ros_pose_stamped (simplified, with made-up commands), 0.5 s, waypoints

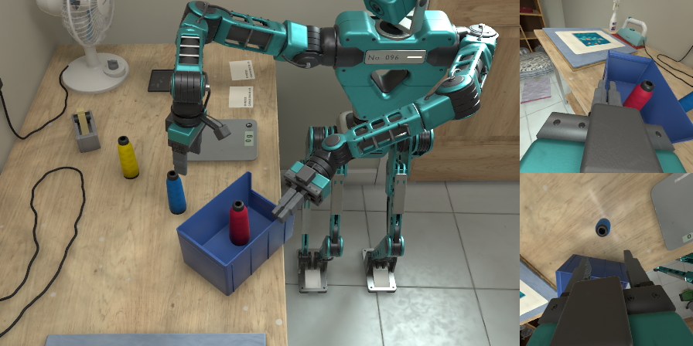R 413 -517 190, -3 -10 -99, -94 34 0, 62. L 531 -309 131, 72 -65 -24, -67 -75 0, 7. Camera 1315 -357 1075, -69 0 -72, 1 100 0
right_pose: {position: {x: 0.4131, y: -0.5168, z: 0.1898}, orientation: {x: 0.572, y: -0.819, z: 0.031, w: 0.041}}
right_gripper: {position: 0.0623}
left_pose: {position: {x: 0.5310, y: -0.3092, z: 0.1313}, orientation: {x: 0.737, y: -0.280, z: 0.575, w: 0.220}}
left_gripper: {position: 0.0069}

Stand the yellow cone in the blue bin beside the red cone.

right_pose: {position: {x: 0.3401, y: -0.6152, z: 0.1943}, orientation: {x: 0.570, y: -0.815, z: 0.058, w: 0.081}}
right_gripper: {position: 0.0653}
left_pose: {position: {x: 0.5310, y: -0.3092, z: 0.1314}, orientation: {x: 0.737, y: -0.280, z: 0.575, w: 0.220}}
left_gripper: {position: 0.0002}
